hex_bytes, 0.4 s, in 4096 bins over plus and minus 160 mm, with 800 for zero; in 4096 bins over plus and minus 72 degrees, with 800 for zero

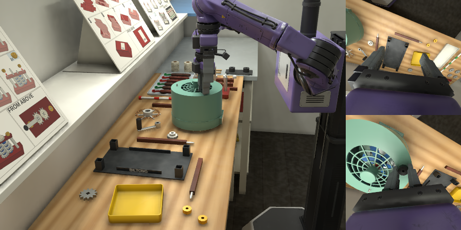R 107 523 1397, 0 100 0, 37 0 -93, 26. L 96 352 1083, 0 100 0, -6 0 -100, 94. Base. Camera 704, -1 41 91, 100 3 0

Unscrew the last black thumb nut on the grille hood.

7FF80680080D7FF7FD96D800800800800800800000800800800
